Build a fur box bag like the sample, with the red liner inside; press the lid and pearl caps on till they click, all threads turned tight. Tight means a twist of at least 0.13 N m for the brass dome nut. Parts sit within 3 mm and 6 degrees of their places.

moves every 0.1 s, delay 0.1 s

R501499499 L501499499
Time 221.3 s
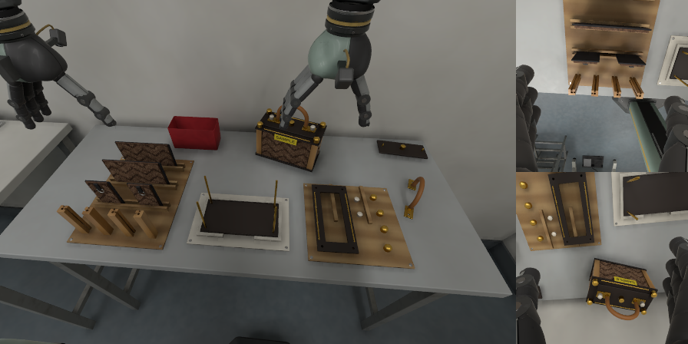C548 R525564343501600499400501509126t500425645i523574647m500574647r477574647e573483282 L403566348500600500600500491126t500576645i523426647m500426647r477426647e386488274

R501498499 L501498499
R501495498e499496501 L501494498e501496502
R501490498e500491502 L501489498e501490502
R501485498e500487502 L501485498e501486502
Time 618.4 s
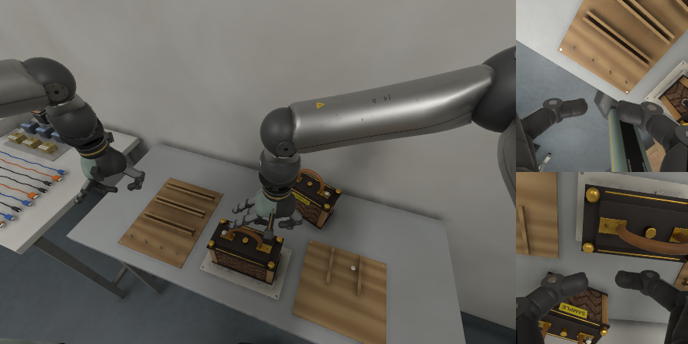C548 R510634323499600500404500529024t500478629i523602630m500520631r477602629e577532311 L405624346501600500598499518025t500522629i523402633m500479631r477397629e366534287

R556499491500544500500e548499482
R556499491499544500500e549504479
R556500492499543500500e547506476
R556500492500543500500e546507472
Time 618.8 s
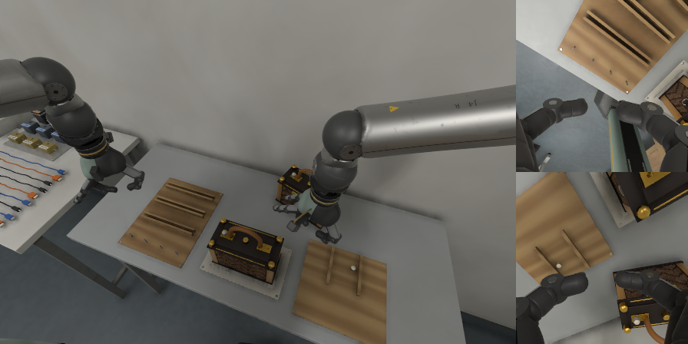C548 R531634321500600500437500578024t500478629i523602630m500520631r477602629e594531304 L405624346501600500598499518025t500522629i523402633m500479631r477397629e366534287

R556500491500543500500e544506468
R555500491500544499500
R555502491500544499500
R549517492500538500500
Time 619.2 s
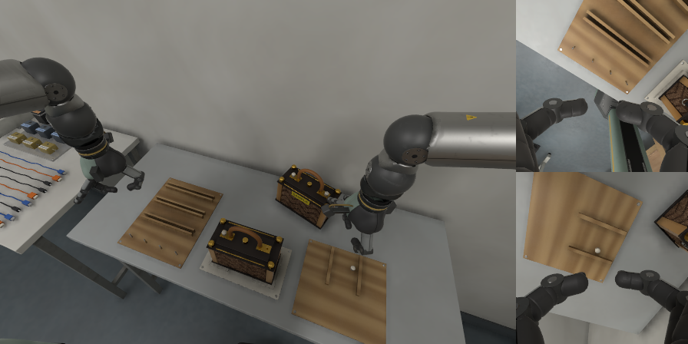C548 R555634318500600500498500600024t500478629i523602630m500520631r477602629e614534290 L405624346501600500598499518025t500522629i523402633m500479631r477397629e366534287

R539535494500530500500
R523550496499518500500
R508559499
R500562500
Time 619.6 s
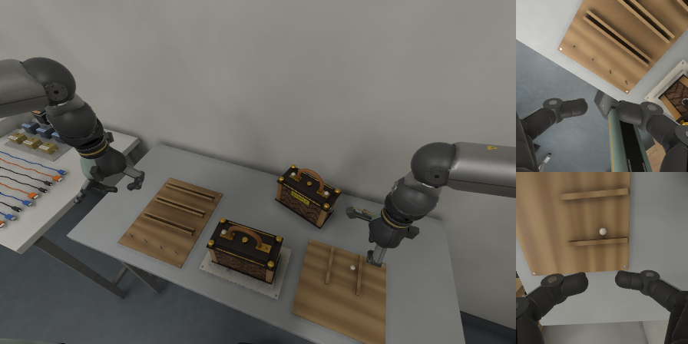C548 R569655316499600498535502594024t500478629i523602630m500520631r477602629e623548282 L405624346500600500598500518025t500522629i523402633m500479631r477397629e365534287

R499560499
R499550499e493534505
R500539498
R500521498
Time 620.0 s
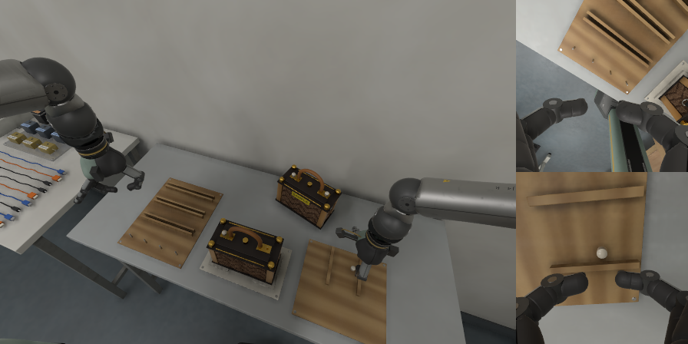C548 R569678316500600498535502594024t500478629i523602630m500520631r477602629e620562284 L405624346501600500598499518025t500522629i523402633m500479631r477397629e366534287

hold
R499500500501500500500
R500499500
R500500499
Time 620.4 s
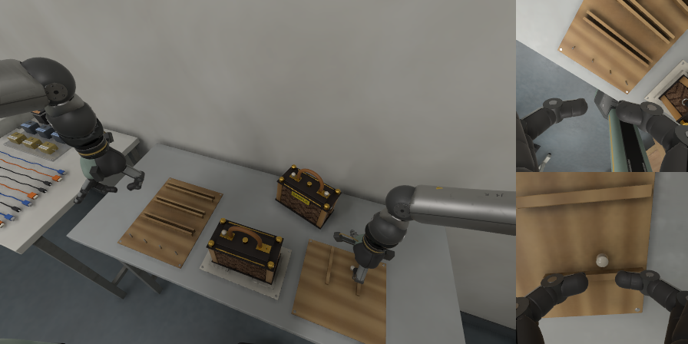C548 R568679316500600499535501594024t500478629i523602630m500520631r477602629e620563284 L405624346501600500598499518025t500522629i523402633m500479631r477397629e366534287

R500506499
R500513500
R500515500
R500513499
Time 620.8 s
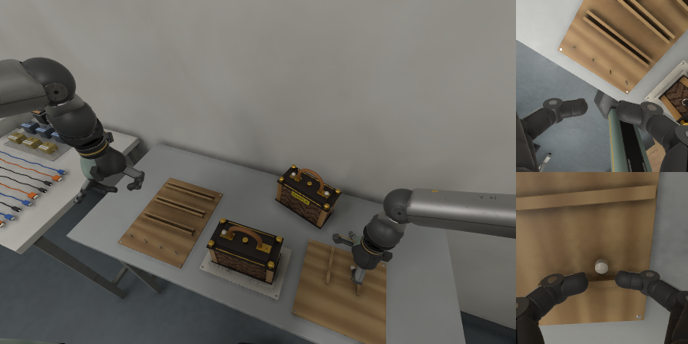C548 R568683316500600499535501594024t500478629i523602630m500520631r477602629e619565285 L405624346501600500598499518025t500522629i523402633m500479631r477397629e366534287

R500508499
hold
hold
hold
R501499499
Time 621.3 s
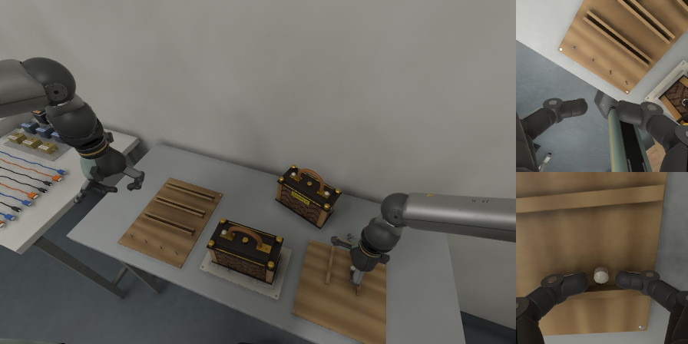C548 R568686316500600499535501594024t500478629i523602630m500520631r477602629e618567285 L405624346501600500598499518025t500522629i523402633m500479631r477397629e366534287

Rt500502500m500498500
Rt500505500m500495500
Rt500505500
Rt500504500m500495500
Rt500503500m500495500
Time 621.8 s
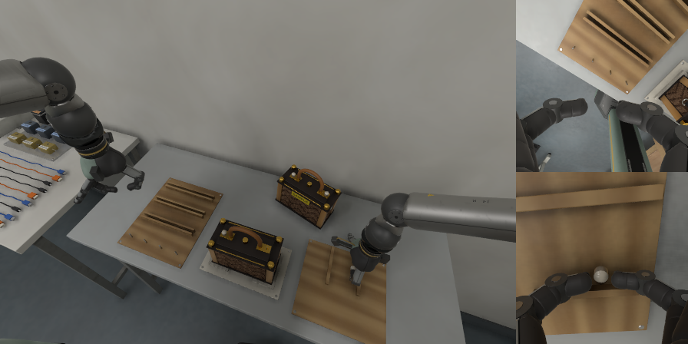C548 R568686316500600499535501594015t500482629i523602630m500515631r477602629e618567285 L405624346501600500598499518025t500522629i523402633m500479631r477397629e366534287

Rt500503500m500495500
Rt500504500m500495500
Rt500504499m500495500
Rt500500499m500499499
Rt500502497i500499501m500495496r500498502
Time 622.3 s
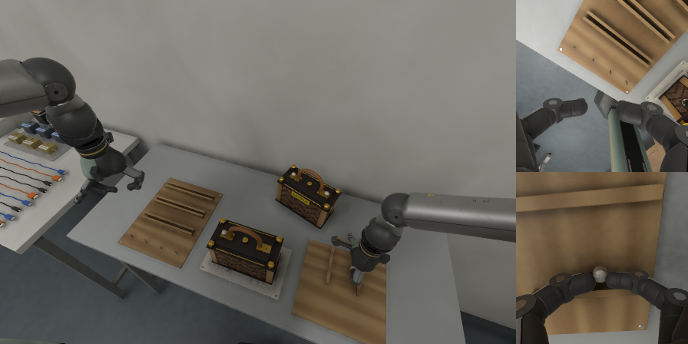C548 R568686316500600499535501594008t500485630i523602630m500511631r477602629e619567285 L405624346501600500598499518025t500522629i523402633m500479631r477397629e366534287

Rt500502498i500497502r500495504
Rt500504498i500496503m500495497r500494505
Ri500496503m500494497r500494505
Rt500505498i500494505m500493497r500494505
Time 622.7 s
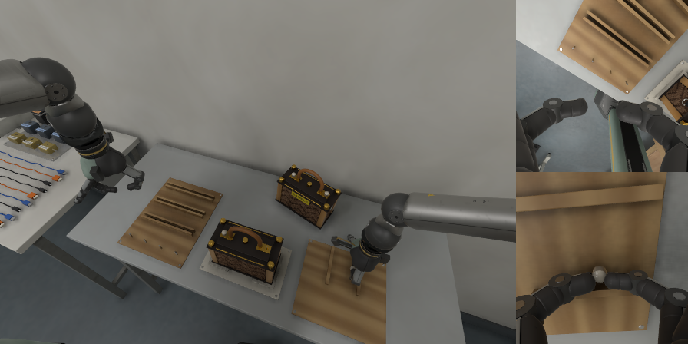C548 R568686316500600499535501594008t500485629i523599632m500510630r477598633e618567285 L405624346501600500598499518025t500522629i523402633m500479631r477397629e366534287

Ri500494505r500494504
Rt500506497i500493505m500491496r500497502
Rm500490495r500497502
R500500499t500507496i500496503m500489494r500495503
